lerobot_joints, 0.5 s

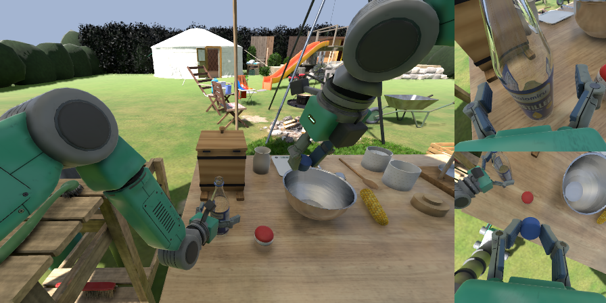R joints 159 24 44 118 -53 -52 49, 448 -153 383, 36 9 -93, 25 -97 1, 31. L joints 109 -8 21 103 -6 64 -17, 602 22 95, 86 -41 -29, -43 -90 0, 116. Torso joints 305. Base. Head 0 27. Camera 135 -2 568, 89 0 -46, 0 -100 0
{"right_j1.pos": 158.7, "right_j2.pos": 24.4, "right_j3.pos": 43.7, "right_j4.pos": 117.7, "right_j5.pos": -53.4, "right_j6.pos": -51.7, "right_j7.pos": 49.2, "right_grip.pos": 27, "left_j1.pos": 109.1, "left_j2.pos": -8.3, "left_j3.pos": 21.0, "left_j4.pos": 103.1, "left_j5.pos": -5.5, "left_j6.pos": 64.2, "left_j7.pos": -17.3, "left_grip.pos": 100, "t1.pos": 304.8, "forward.pos": 0.0, "left.pos": 0.0, "turn_left.pos": 0.0, "pan.pos": -0.1, "tilt.pos": 27.2}

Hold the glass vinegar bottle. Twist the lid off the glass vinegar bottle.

{"right_j1.pos": 158.7, "right_j2.pos": 24.4, "right_j3.pos": 43.8, "right_j4.pos": 117.7, "right_j5.pos": -53.4, "right_j6.pos": -51.7, "right_j7.pos": 49.2, "right_grip.pos": 18, "left_j1.pos": 108.8, "left_j2.pos": -8.5, "left_j3.pos": 21.0, "left_j4.pos": 101.5, "left_j5.pos": -5.3, "left_j6.pos": 62.8, "left_j7.pos": -17.3, "left_grip.pos": 32, "t1.pos": 304.8, "forward.pos": 0.0, "left.pos": 0.0, "turn_left.pos": 0.0, "pan.pos": -0.1, "tilt.pos": 27.2}
